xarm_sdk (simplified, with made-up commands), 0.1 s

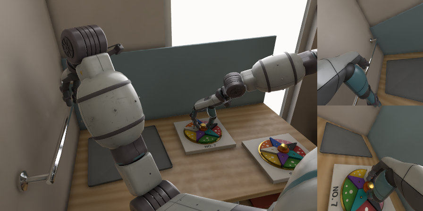R 589 -430 71, 2 0 -100, 97 26 2, 30, tips 15 33 152, 34 80 154, 10 87 155. L 723 70 362, 0 0 -100, -100 0 0, 119, tips 21 14 152, 30 -130 154, 6 -130 154. Base. Camera 104 377 723, 60 -63 -50, -74 -67 -5
right.set_servo_cartesian([589.0, -430.2, 71.2, 179.0, 0.4, 105.0])
right.set_gripper_position(214)
right.move_thumb(14.7, 33.5, 152.4)
right.move_index(33.9, 80.3, 154.2)
right.move_middle(9.6, 87.4, 155.4)
left.set_servo_cartesian([722.8, 70.3, 362.4, -179.8, 0.0, -90.0])
left.set_gripper_position(850)
left.move_thumb(21.4, 13.6, 151.9)
left.move_index(29.9, -129.6, 153.6)
left.move_middle(5.8, -130.1, 154.5)
base.move(0.0, 0.0, 0.0)

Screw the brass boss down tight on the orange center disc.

right.set_servo_cartesian([588.4, -431.0, 69.2, 179.3, 0.0, 116.5])
right.set_gripper_position(258)
right.move_thumb(20.1, 29.5, 152.4)
right.move_index(33.8, 84.6, 154.2)
right.move_middle(9.6, 86.4, 154.4)
left.set_servo_cartesian([722.8, 70.5, 360.7, -179.9, 0.0, -89.9])
left.move_thumb(21.4, 13.5, 151.9)
left.move_index(30.0, -129.6, 153.6)
base.move(-0.1, 0.1, 0.0)
